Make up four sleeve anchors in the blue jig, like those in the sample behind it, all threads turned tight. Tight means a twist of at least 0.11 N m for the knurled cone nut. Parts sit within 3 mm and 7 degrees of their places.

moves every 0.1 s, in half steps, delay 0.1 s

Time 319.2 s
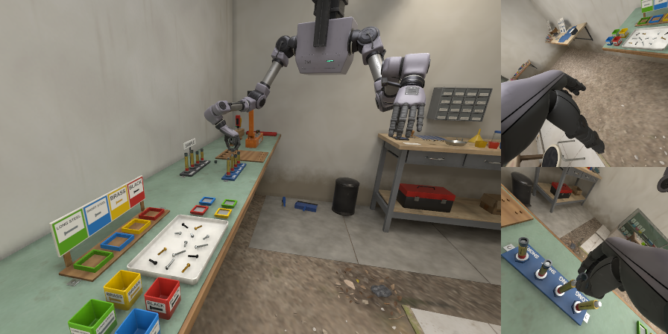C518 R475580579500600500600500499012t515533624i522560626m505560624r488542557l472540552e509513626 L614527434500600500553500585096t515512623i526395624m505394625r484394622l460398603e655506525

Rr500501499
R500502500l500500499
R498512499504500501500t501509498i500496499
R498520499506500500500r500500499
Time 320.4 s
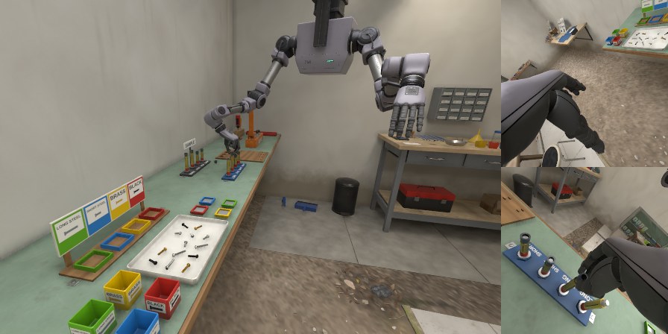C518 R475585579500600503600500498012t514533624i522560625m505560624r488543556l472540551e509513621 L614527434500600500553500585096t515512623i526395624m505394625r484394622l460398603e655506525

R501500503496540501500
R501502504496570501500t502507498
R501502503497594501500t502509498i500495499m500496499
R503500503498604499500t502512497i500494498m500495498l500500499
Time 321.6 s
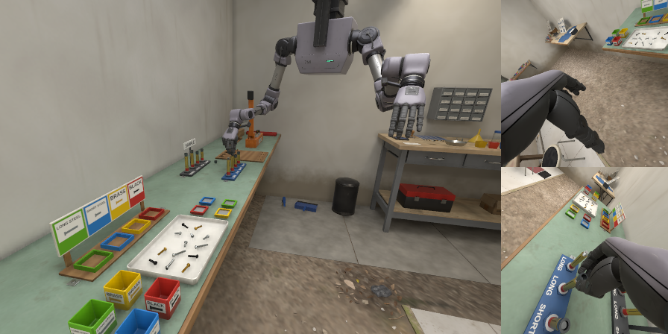C518 R476585579501600500457501410011t515533624i522560625m505560624r488543556l472540551e533519662 L614527434500600500553500585096t515512623i526395624m505394625r484394622l460398603e655506525

R501502496501606503500t501507498
R499502496501606503500i500496499
R499502497501608503500r500500501
R499502496501608503500l500500501
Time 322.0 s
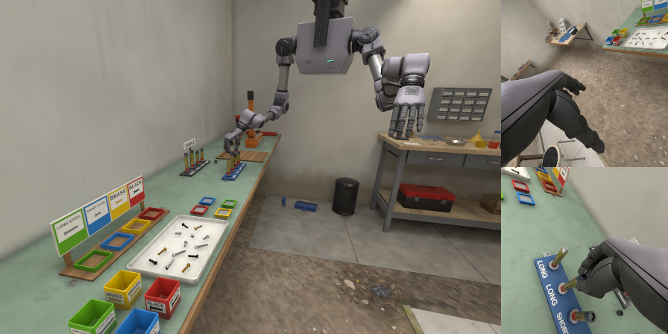C518 R476585579501600499406501467012t514533624i522560626m505560624r488543556l472540551e550523650 L614527434500600500553500585096t515512623i526395624m505394625r484394622l460398603e655506525

R499500497501608503500
R499500497502606501500
R498500499502608501500
R498500499503608499500
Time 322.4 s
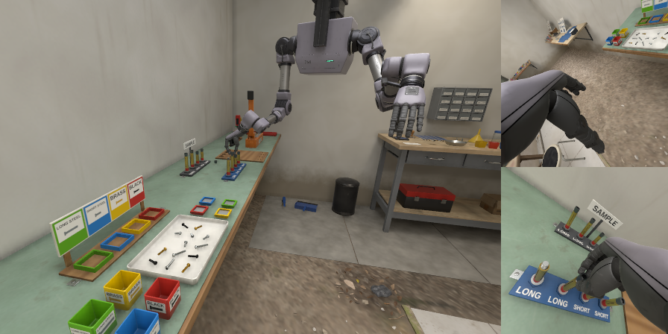C518 R475585578500600499410501544012t514533624i522560626m505560624r488543557l472540552e551524632 L614527434500600500553500585096t515512623i526395624m505394625r484394622l460398603e655506525

R498500499503608499500
R496500499503608499500
R497500501503600499500
R499498502503564499500
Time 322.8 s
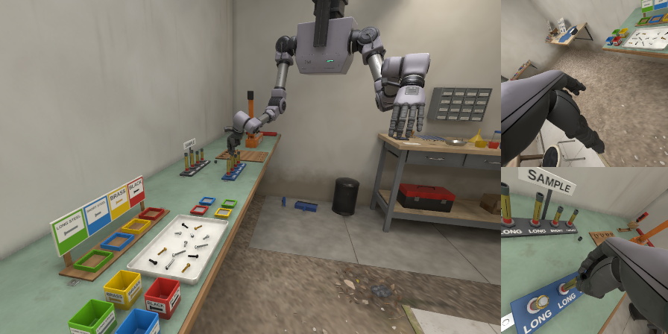C518 R475585578499600499460501592012t514533624i522560626m505560624r488543557l472540552e540521614 L614527434500600500553500585096t515512623i526395624m505394625r484394622l460398603e655506525

R500500500503524499500
R502500501t502505499i500497499m500497499
Rt502504499i500498499m500498499r500499501l500499501
Rt501503499
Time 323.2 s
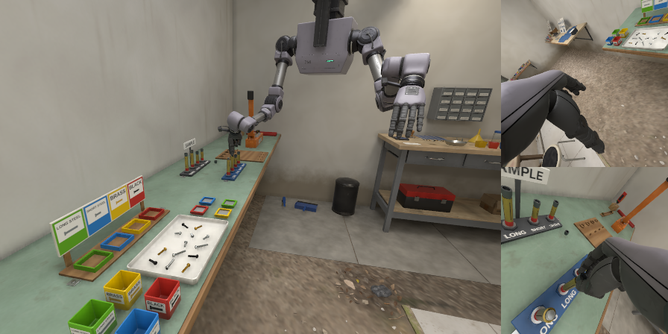C518 R475585579500600500488500599012t515533624i522560626m505560625r488543557l472540552e534518609 L614527434500600500553500585096t515512623i526395624m505394625r484394622l460398603e655506525

R502500501501498498500t500501500i500499500m500499500r500500501l500501500
R504498501501494498500t499500500i500500501m500501500r500501499l500501499
R504498501500486500500i500501500
R503500499500476500500t500500499m500501500
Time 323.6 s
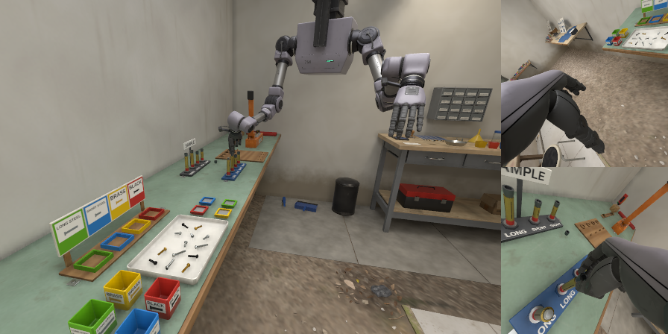C518 R475585579500600500486500599014t514532625i522561626m505561625r488542557l472540552e534519610 L614527434500600500553500585096t515512623i526395624m505394625r484394622l460398603e655506525

R500500500500456500500t500499500i500501500m500501500
R500500500500434500500t500497500i500503500m500503500
R501502503500412500500t500495500i501506500m500505500r500499503l500499502
R502502501499396502500i500504500r500498506l501498505
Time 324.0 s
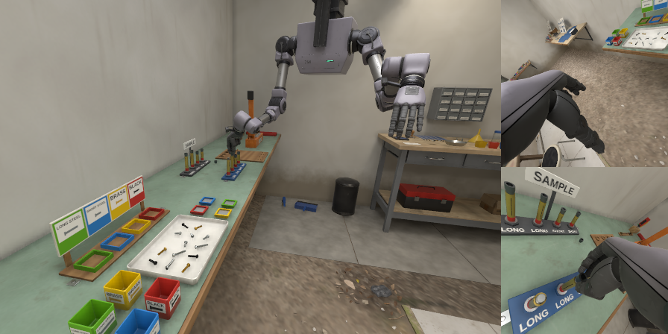C518 R475585579501600500448500586018t514530625i522563626m505563625r488543557l472540552e540521615 L614527434500600500553500585096t515512623i526395624m505394625r484394622l460398603e655506525

R501500503497388501500t501498500i500502500r500498507l501498506
R501500503498386499500r500499505
R499498502499386502500r500499503l500500503
R499500502497388501500r500500502l500500502
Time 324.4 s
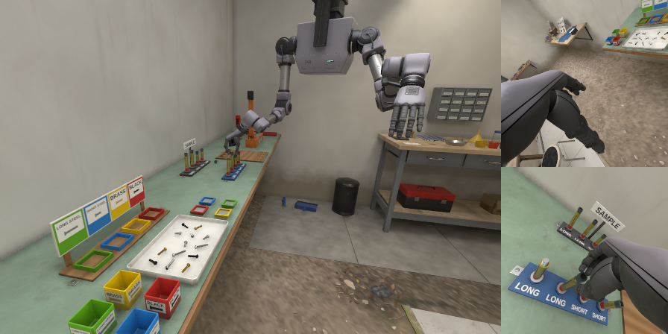C518 R475585579501600501402501521025t515527624i522566626m505567625r489540564l473538558e552524633 L614527434500600500553500585096t515512623i526395624m505394625r484394622l460398603e655506525

R499500502498386499500
R499498502498388499500r500500501
R497498501496388501500
R497500501496386499500
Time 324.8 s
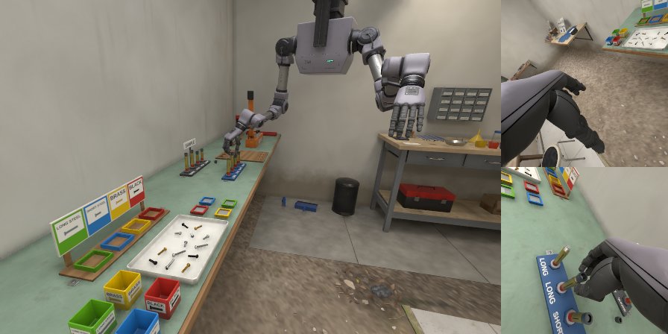C518 R476585579500600501419501441025t515527625i522566626m505567625r489540566l473538559e549523652 L614527434500600500553500585096t515512623i526395624m505394625r484394622l460398603e655506525

R497498501498388499500
R498496499499388497500
R498498499499388497500
R496498499497386497500
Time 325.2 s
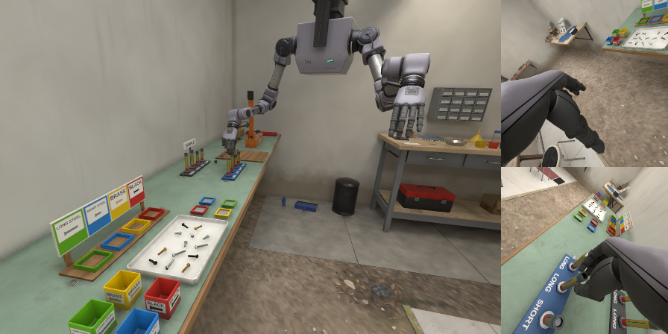C518 R475585580499600502490502401025t515527625i522566626m505567625r489540566l473538559e530518663 L615527434500600500553500585096t515512623i526395624m505394625r484394622l460398603e655506525

R499498497499388496500
R499496497499388496500
R499496497499386496500
R499496497501386498500
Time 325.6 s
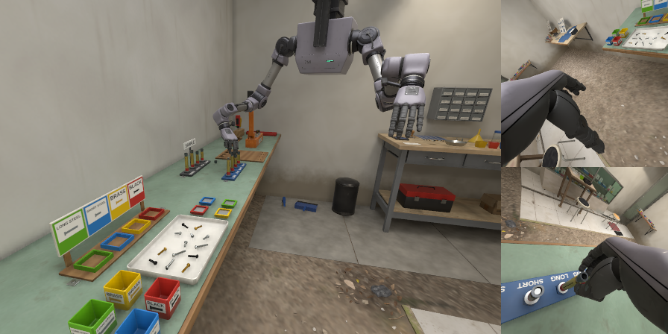C518 R475585579499600500567501425025t515527625i522566626m505567625r489540566l473538559e513515652 L614527434500600500553500585096t515512623i526395624m505394625r484394622l460398603e655506525

R501498496501386498500
R501498496501394496500
R501496498503434497500
hold
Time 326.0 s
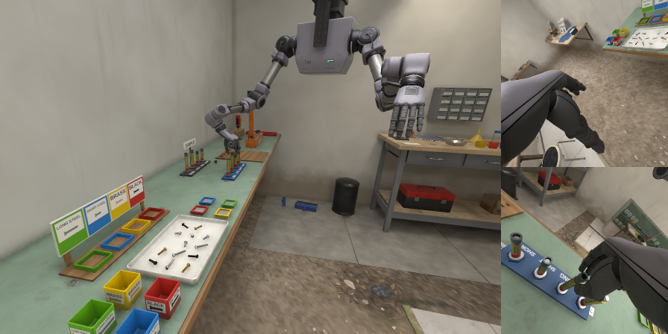C518 R475585579500600499600500494025t515527625i522566626m505567625r489540566l473538559e509513627 L614527433500600500553500585096t515512623i526395624m505394625r484394622l460398603e655506525

hold
hold
hold
hold
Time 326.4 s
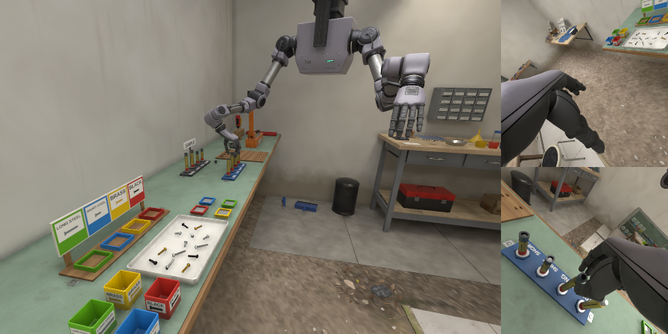C518 R475585579500600500600500498025t515527625i522566626m505567625r489540566l473538559e509513623 L614527434500600500553500585096t515512623i526395624m505394625r484394622l460398603e655506525

Rt500504500i500495500m500497501
Rt500506500i499493500m500496501
Rm500495500
Rt500501499i500498499m500499499
Rt500506498i500495498m500497498r500500499l500500499
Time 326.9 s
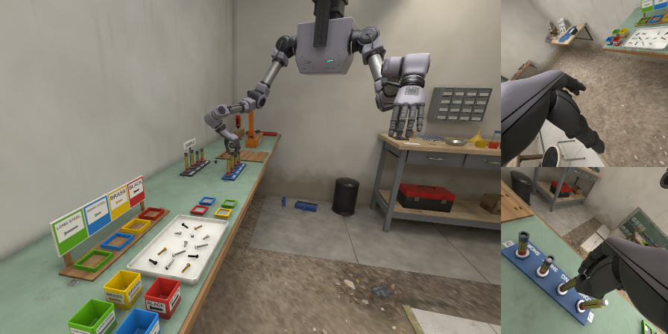C518 R475585579500600500600500498015t515531625i522561626m505563626r489540566l473538559e509513622 L614527434500600500553500585096t515512623i526395624m505394625r484394622l460398603e655506525

Rt501511497i499493498m500495498r500500497l500500497
R501500498500502500500t501511497
R500500494500508500500t502513496i499492497m500495498r500500497l500500498
R500500494500522500500t502514496i499491497m500495498r500500497l500500498
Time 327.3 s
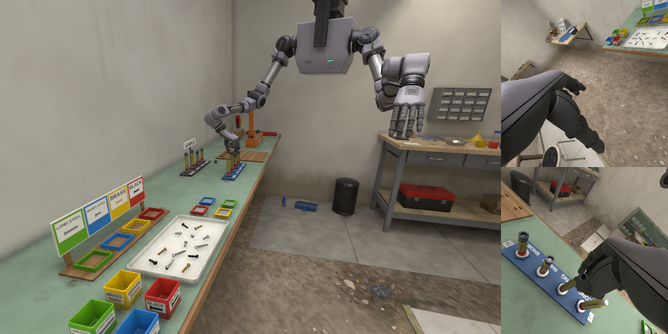C518 R475585579500600500600500498012t515533624i522560626m505560624r489540563l473538557e509513622 L614527434500600500553500585096t515512623i526395624m505394625r484394622l460398603e655506525

R499500497500540500500t502515495m500494498l500500498
R499500504500566500500t502516495i499491497r500500497l500500498
R499500504499592502500t502514495l500501498
R498502506499610502500t503515495r500501497l500501498
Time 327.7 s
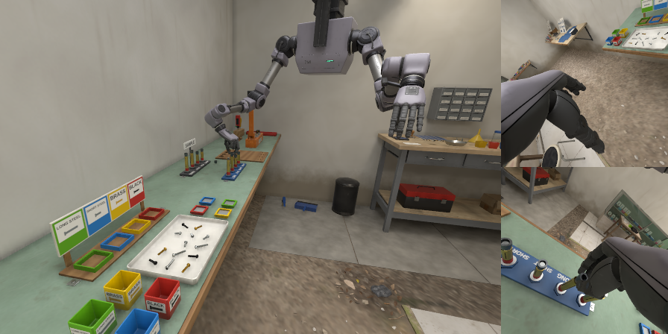C518 R475585578500600501595500468011t514534624i522559625m505560625r489540560l473538555e509514631 L614527433500600500553500585096t515512623i526395624m505394625r484394622l460398603e655506525

R501502504498616499500
R501500503498616499500m500493497r500501498l500501498
R503502503497618501500
R501502503497616501500t503513496m500494498r500501499
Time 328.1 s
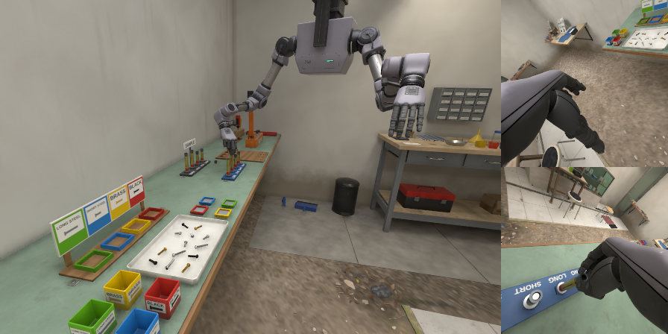C518 R474585579500600502540501408011t514534624i522559625m505560624r488541557l473539552e515515655 L614527434500600500553500585096t515512623i526395624m505394625r484394622l460398603e655506525

R503502503499618502500
R503502503499614502500i499492498m500495498r500501499l500501499
R504502501499616502500
R504502501501618503500t502512497i499493498
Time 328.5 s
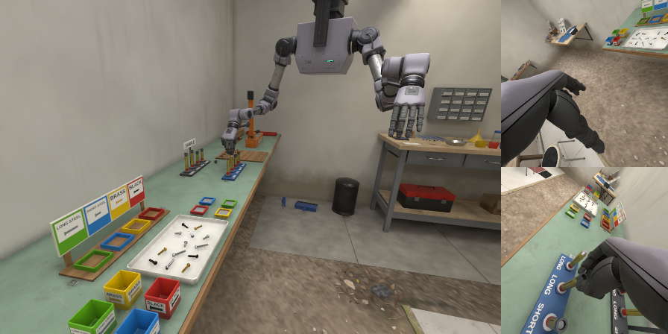C518 R475585579502600500457501410011t515534624i522559625m505560625r488542556l472540551e535519662 L614527434500600500553500585096t515512623i526395624m505394625r484394622l460398603e655506525

R504502499503616503500t502511497m500496498
R504502499503618503500t502510497
R503502499503616503500t502509497i500495498m500497498
R503502499503616503500t502508498m500497499
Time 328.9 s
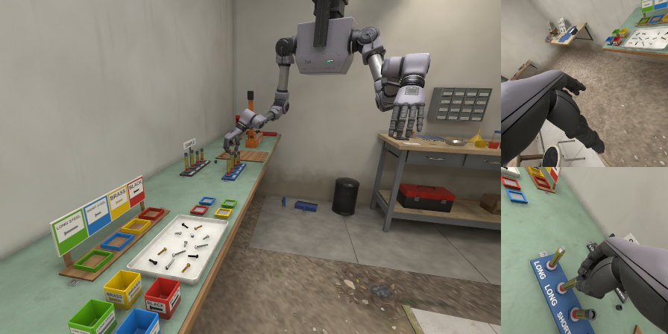C518 R475585579501600499403501474011t515533624i522559626m505560624r488543556l472540550e551524647 L615527434500600500553500585096t515512623i526395624m505394625r484394622l460398603e655506525

R503500497502616501500m500498499
R503500497502618501500t503511497i499494498m500496499
R501500498504618499500t503513496i499493498m500495498
R501500498504616499500
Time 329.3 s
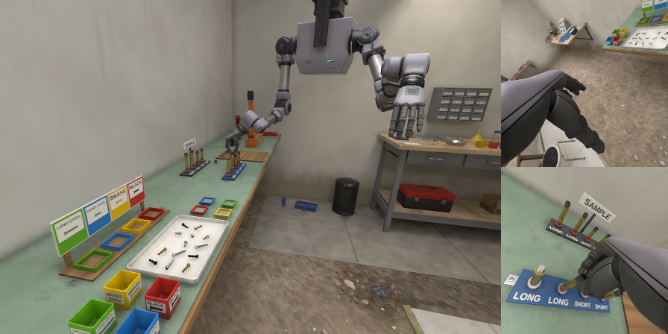C518 R475585579500600498418501557011t515533624i522559625m505560624r488543556l472540550e549524627 L614527434500600500553500585096t515512623i526395624m505394625r484394622l460398603e655506525

R501500498503618499500t502512496
R503500499503590499500
R502498501503544499500
R502500501503512499500t502509498i500494498m500497499
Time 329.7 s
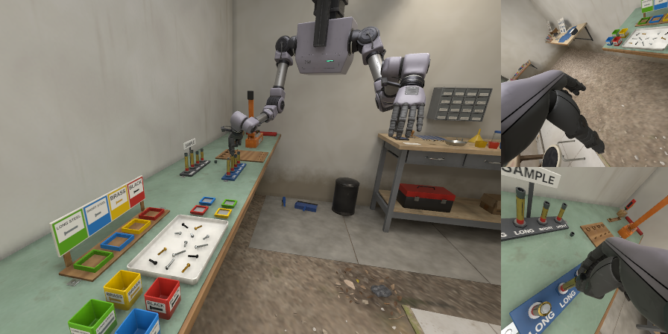C518 R475585579499600499482501598011t515533624i522560626m505560624r488543556l472540550e536519611 L614527433500600500553500585096t515512623i526395624m505394625r484394622l460398603e655506525

R502500501t502507498i500495498m500498499
R500500500501500498500
R500500500
Rt501508498m500497499
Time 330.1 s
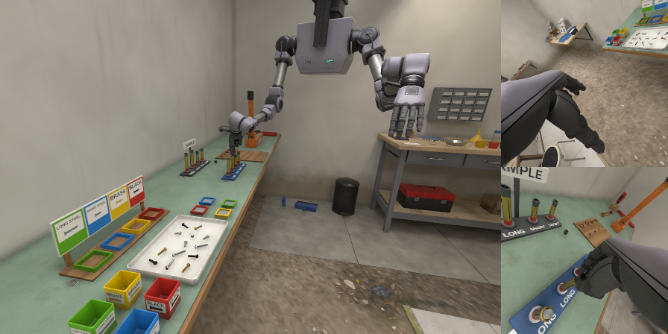C518 R476585579500600500488500599012t515533624i522560625m505560624r488543556l472540550e535519610 L614527434500600500553500585096t515512623i526395624m505394625r484394622l460398603e655506525

Rt501504499i500498499m500498499
R498500499500496500500t500499500i500499500m500499500
R496500499500490500500i500501500m500501500
R498500499500484500500
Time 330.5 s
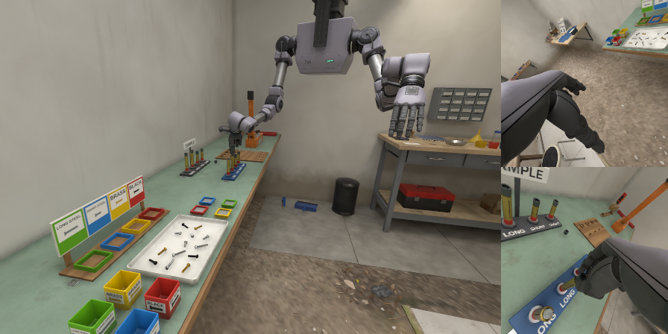C518 R475585579500600500486500599013t515532624i522560625m505560624r488543556l472540550e534519609 L614527434500600500553500585096t515512623i526395624m505394625r484394622l460398603e655506525

R500500500500468500500t500499500i500501500m500502500
R502500501500444500500i500501500m500502500
R502500501500420500500t500496500i500504500m500504500
R502502501500402500500m500503500
